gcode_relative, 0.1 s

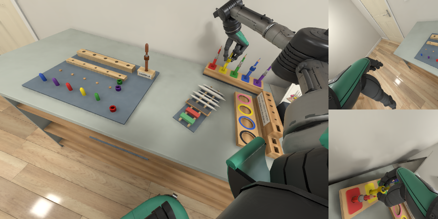R 498 -678 915, -12 3 -99, -29 -96 1, 15, tips 16 32 124, 24 61 125, 6 63 126, -10 41 57, -22 41 52. L 485 287 1290, 0 0 -100, -95 -30 0, 96, tips 15 12 123, 21 -106 124, 4 -106 125, -13 -107 122, -28 -104 102. Base. Head -32 39. Camera 167 -47 1206, 50 -42 -76, -52 -84 12

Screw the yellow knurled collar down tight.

T1 G91 G1 X0.0 Y0.0 Z0.0 A0.0 B0.0 C0.0 S0.0
T1 M100 (thumb) -1.1 -1.9 1.3
